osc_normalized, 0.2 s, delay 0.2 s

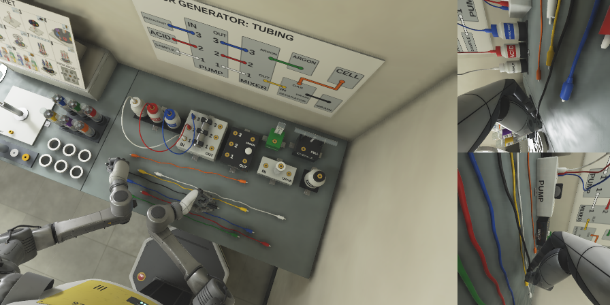R 412 -76 40, 3 -82 -57, 100 4 0, 1, tips 16 37 135, 17 60 137, 7 49 68, -11 46 60. L 416 376 40, 2 82 -58, -100 3 0, 0, tips 16 -38 135, 17 -61 136, 7 -49 68, -11 -46 61. Base. Camera 372 -164 1231, 22 8 -97, 35 -94 0

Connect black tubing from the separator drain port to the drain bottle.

[0.020, 0.006, 0.081, 0.060, -0.005, 0.014, 1.00, 0.000, 0.000, 0.000, 0.000, 0.000, 0.000, 0.000, 0.000, 0.000, 0.000, 0.000, 0.000, 0.007, -0.018, 0.103, -0.046, 0.000, -0.014, 1.00, 0.000, 0.000, 0.000, 0.000, 0.000, 0.000, 0.000, 0.000, 0.000, 0.000, 0.000, 0.000, 0.000, 0.000, 0.000]
